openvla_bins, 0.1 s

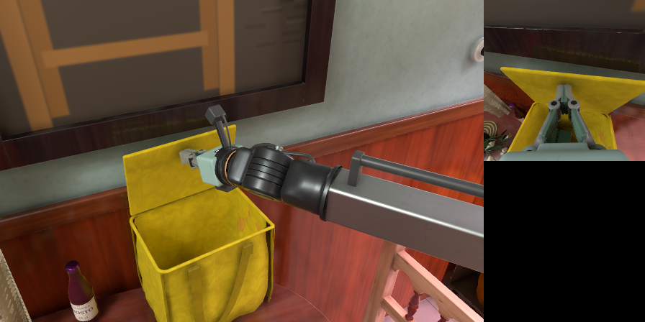R -105 -8 813, -65 -13 75, 73 -38 57, 0. Camera 1525, 0 -83 -55

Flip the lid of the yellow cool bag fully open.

127 126 130 128 128 128 0
